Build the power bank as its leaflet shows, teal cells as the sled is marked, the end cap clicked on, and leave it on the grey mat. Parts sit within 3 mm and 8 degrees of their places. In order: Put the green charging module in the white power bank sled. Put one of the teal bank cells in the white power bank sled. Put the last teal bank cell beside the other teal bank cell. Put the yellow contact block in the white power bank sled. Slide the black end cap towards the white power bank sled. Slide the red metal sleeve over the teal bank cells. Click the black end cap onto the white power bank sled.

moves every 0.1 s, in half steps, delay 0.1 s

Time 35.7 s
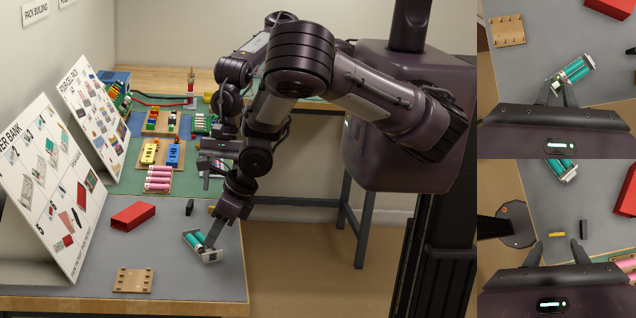C521 R498642568498596472400501510055e535551651 L496644512463593510527500596024e526532450

R499506481 L524494459503584505500e579526383
R502502492 L525494461503582503500e585556385
R502500499 L522496467503568503500e574568409
L513498475503544503500e548552447
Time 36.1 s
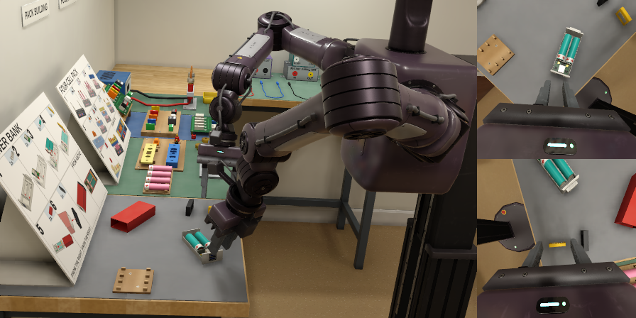C521 R498643564497596472401500510055e530552647 L501643503474591532577500564024e544538425

L506500487502524501500e521528477
L503500497e504512495
hold
hold
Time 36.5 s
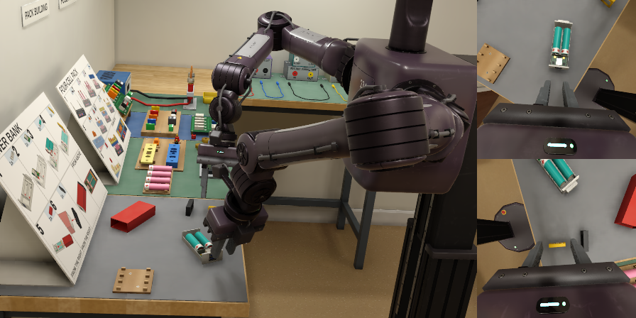C521 R498644564497596472401500510055e530551647 L502643501479590537586499551024e551546417

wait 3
R502498501
hold
hold
R502514501
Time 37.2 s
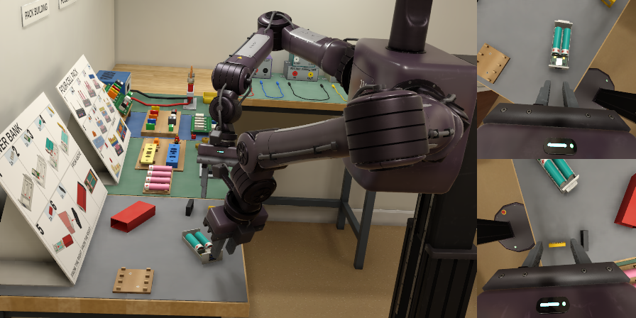C521 R498643564497596472401500510055e530551647 L502643501479590537586499551024e551546417

R502530501
R502532501
R502522501
R502514501
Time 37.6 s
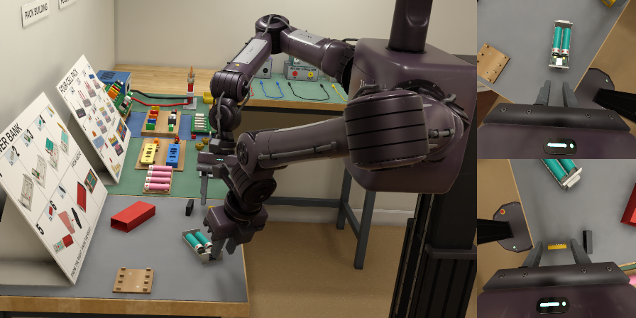C521 R498649564497596472401500510055e529554647 L502643501479590537586499551024e551546417

R502508501
hold
R502500501
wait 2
R502498501500500500460
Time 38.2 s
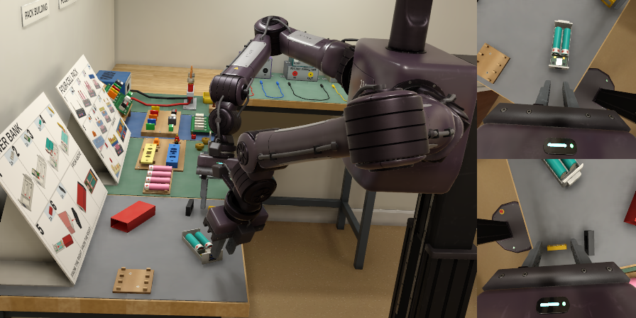C521 R498651564497596472401500510055e529555646 L502643501479590537586499551024e551546417

R502498501500500500460
R502498501500500500460
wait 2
R502500501500500500460
R502500501500500500490
R502500501500500500490
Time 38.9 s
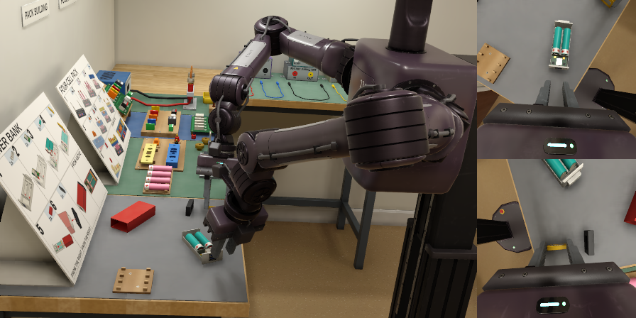C521 R498651564497596472401500510039e529555646 L503643501479590537586499551024e551546417

R502496501500500500490
R502488501
R501474496
R500460492500496500500
R495460474500486500500
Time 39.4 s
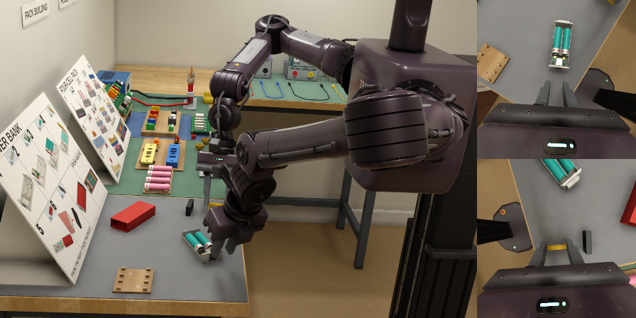C521 R498647564498596472400500510039e529554647 L502643501479590537586499551024e551546417

R485474444500470500500
R473490420500458500500
R467498403498448499500
R466502399498446501500
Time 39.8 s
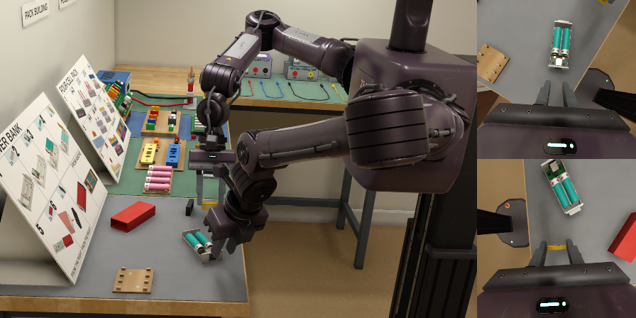C521 R493643551505596472401501485039e521550637 L502643501479591537586499551024e551546417

R471506404498448501500
R480506426498460501500
R487504457498476501500
R495502482500488500500
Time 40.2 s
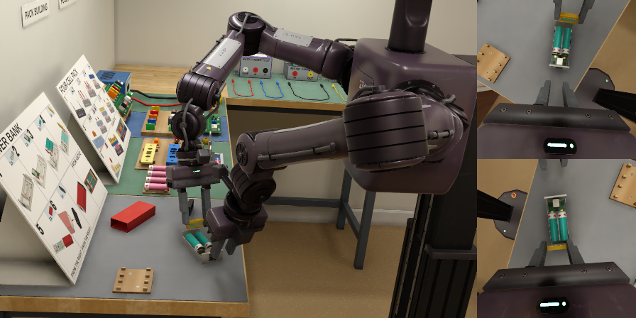C521 R487644531515595474412500452039e510550615 L502643500479590537586499551024e551546417

R501500496500496500500
hold
R501498502
hold
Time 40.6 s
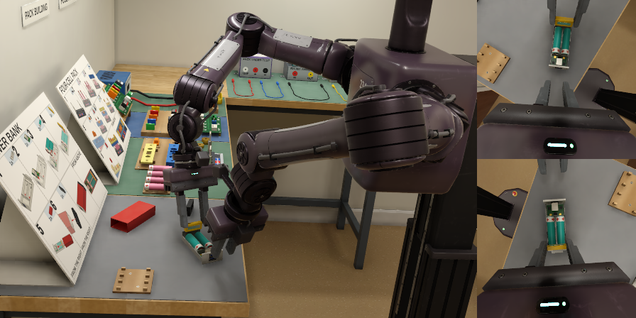C521 R487644530515595474414500449039e509550611 L502643501479590537586499551024e551546417

hold
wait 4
R501500504500502500500
R500500506500504500500
R502504507500504500500
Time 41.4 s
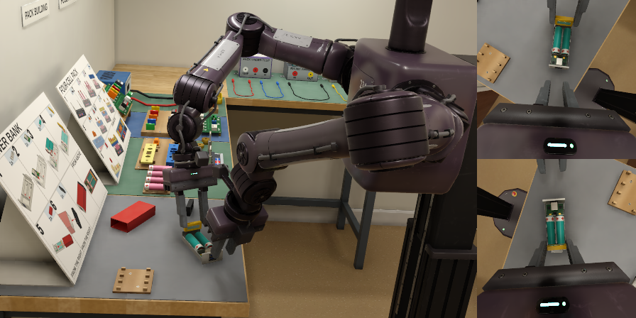C521 R487644530515595474413500450039e509550611 L502643501479590537586499551024e551546417

R503508505498504499500
R501514502
R501518502
R502520501
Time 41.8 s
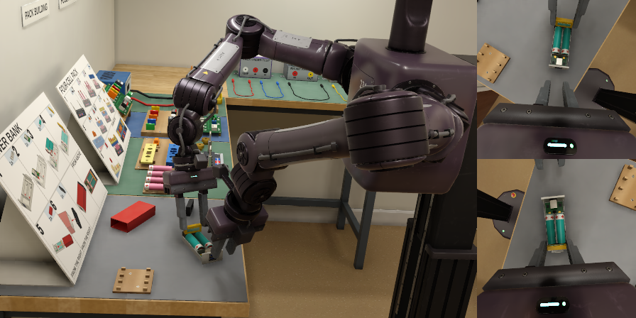C521 R486647531515595473412500452039e509551612 L502643501479590537586499551024e551546417

R502518501
R501510502
R503506503
hold
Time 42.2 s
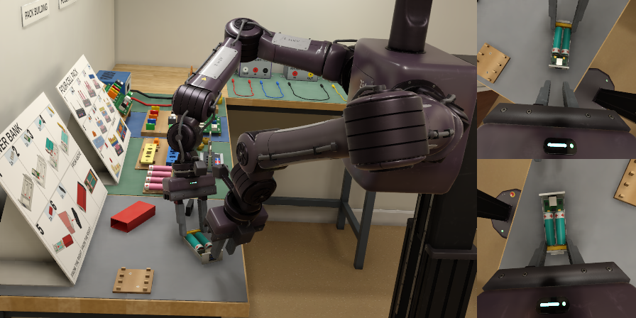C521 R486650531515595473412500452039e508553611 L502643501479590537586499551024e551546417

hold
R502500501500500500510
R502500501500500500507
hold
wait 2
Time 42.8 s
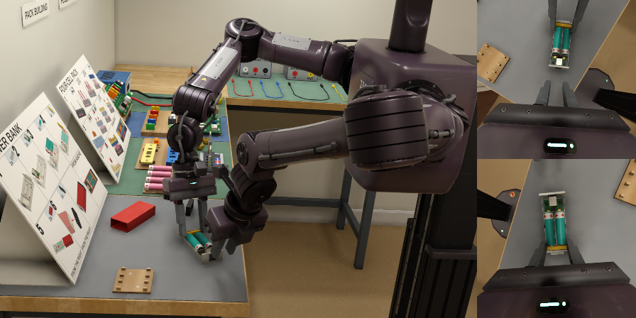C521 R486650531515595473412500452046e508553611 L502643501479590537586499551024e551546417

hold
R503496503
R503490503
R501480502e502484501
R501470504
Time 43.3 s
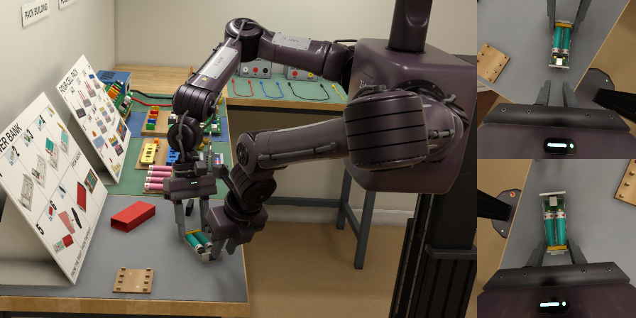C521 R487650531515595473412500452046e508553611 L502643501479590537586499551024e551546417

R499470518502510501482
R496482543502522501500
R491494574499536502500
R488498601499550502500
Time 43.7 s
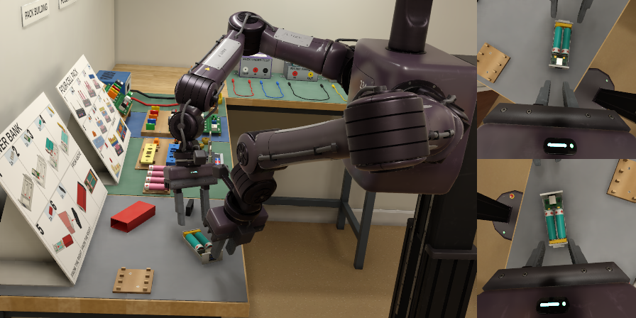C521 R486645535512595473409500459046e510550616 L502643500479590537586499551024e551546417

R487498611502556501500
R486498608502554499500
R489498584502544499500
R496500551502526501500
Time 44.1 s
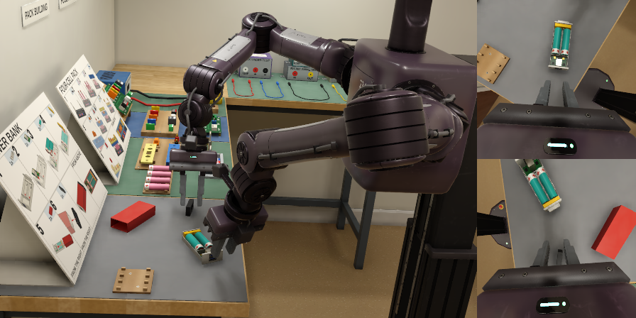C521 R482644558501596471400500497028e521552637 L503642501479590537586499551024e551546417

R500500523502512501500
R500498508
hold
hold
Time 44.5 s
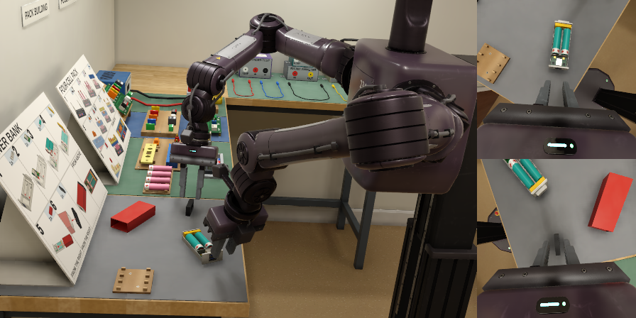C521 R481644565497596472401500511028e525552642 L502643501479590537586499551024e551546417

hold
R502516499
R501530498
R501532498
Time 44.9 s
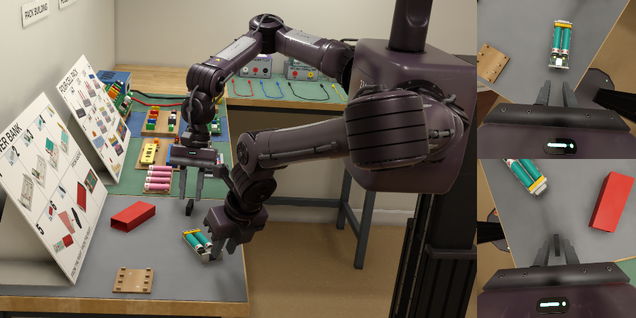C521 R481647565497596472401500510028e524553642 L503643501479590537586499551024e551546417

R501522498
R502514499e495502496
R504508501e497498497
hold
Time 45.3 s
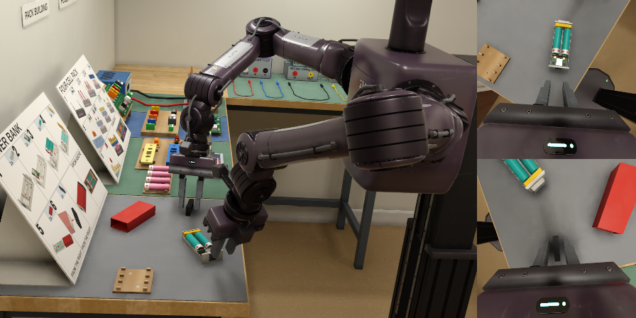C521 R481651564497596472401500510028e523555640 L502643501479590537586499551024e551546417

hold
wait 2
R502500501500500500472
hold
hold
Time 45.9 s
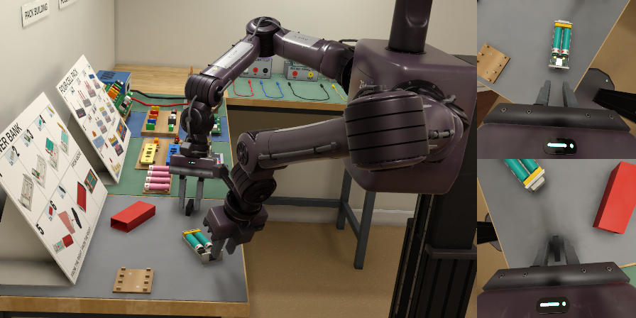C521 R481652565497596472401500510028e523555640 L502643501479590537586499551024e551546417

hold
hold
hold
R502496501
R502494501
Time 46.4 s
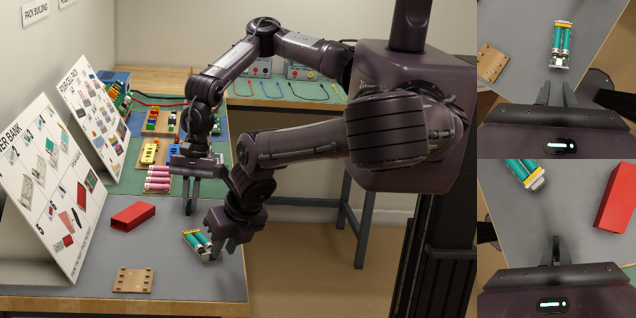C521 R481652565497596472401500510010e523555640 L502643501479590537586499551024e551546417

R502490499500504500500
R505484495500508500500
R517484484500524500500
R533492470500548500500
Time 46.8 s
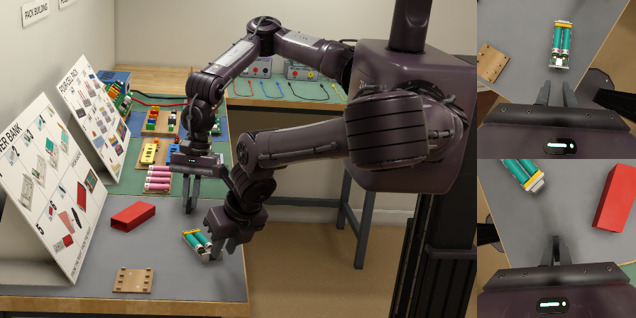C521 R481650564496596472401500513010e523554641 L502643501479590537586499551024e551546417

R541498464499560502500
R539500465499558502500
R528504475498544499500
R514512487498522499500
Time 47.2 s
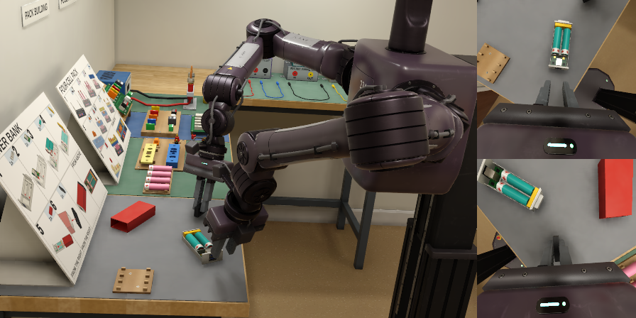C521 R489649557485596476414499551010e522556640 L503643501479590537586499551024e551546417

R502512499500506500500
R501508502
R502504501
hold
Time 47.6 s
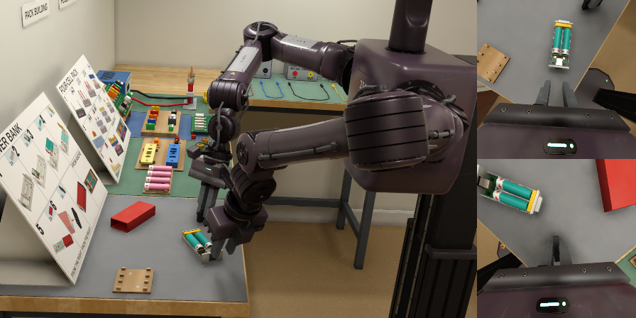C521 R490651556483596477419500559010e521558639 L502643501479590537586499551024e551546417

hold
R502498501
hold
R502498501500500500515
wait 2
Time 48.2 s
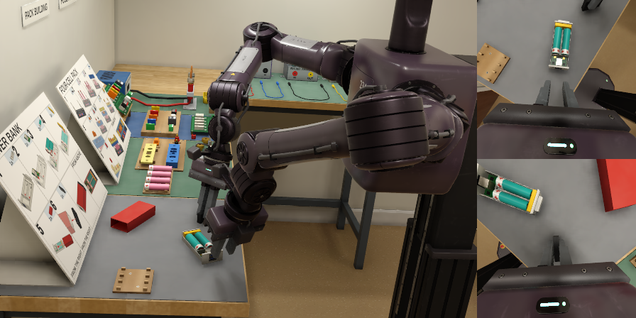C521 R490652556483596477419500559010e521558638 L502643501479590537586499551024e551546417

hold
hold
hold
R501494502 L498504508
R501486502 L492512521499504502500e470514517
